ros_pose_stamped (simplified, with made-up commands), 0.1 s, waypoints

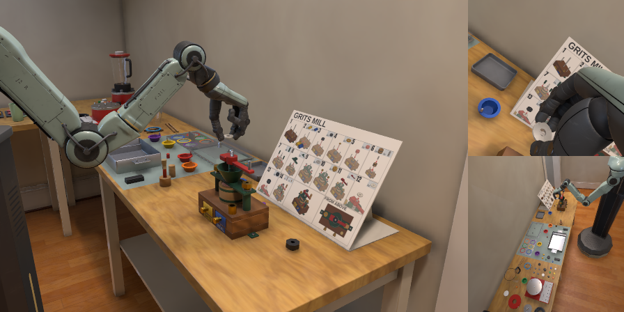R 250 -587 1011, 0 0 -100, 38 -92 0, 24, tips 19 33 149, 31 77 150, 8 76 149, -14 51 68. Base. Camera -849 -451 1327, 94 -13 -33, -14 -99 0
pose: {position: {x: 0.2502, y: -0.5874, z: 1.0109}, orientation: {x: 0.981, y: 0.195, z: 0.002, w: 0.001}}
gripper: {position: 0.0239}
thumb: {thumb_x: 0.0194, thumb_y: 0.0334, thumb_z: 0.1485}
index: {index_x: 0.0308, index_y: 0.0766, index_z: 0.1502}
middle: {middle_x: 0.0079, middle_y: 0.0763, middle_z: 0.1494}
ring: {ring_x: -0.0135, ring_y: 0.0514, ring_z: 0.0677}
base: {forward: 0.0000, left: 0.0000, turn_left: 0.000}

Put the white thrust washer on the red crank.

pose: {position: {x: 0.1832, y: -0.5871, z: 1.0174}, orientation: {x: 0.981, y: 0.192, z: 0.001, w: -0.001}}
gripper: {position: 0.0095}
thumb: {thumb_x: 0.0209, thumb_y: 0.0408, thumb_z: 0.1464}
index: {index_x: 0.0303, index_y: 0.0725, index_z: 0.1490}
middle: {middle_x: 0.0080, middle_y: 0.0742, middle_z: 0.1487}
ring: {ring_x: -0.0135, ring_y: 0.0512, ring_z: 0.0680}
base: {forward: -0.0008, left: 0.0000, turn_left: -0.001}
